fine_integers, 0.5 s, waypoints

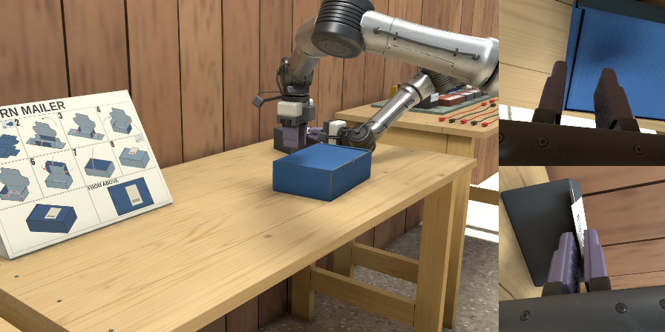R 710 -237 76, 99 -16 0, 0 0 100, 9. L 585 144 137, 0 0 -100, -3 -100 0, 30. Camera -43 1379 451, 51 -82 -26, -85 -52 0
70953,-23683,7565,12779,10906,10870,856,58520,14374,13715,31374,-543,56,2990

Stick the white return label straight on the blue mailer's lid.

70812,-23637,7665,12780,10906,10862,0,58521,14371,13718,31374,-542,57,2990
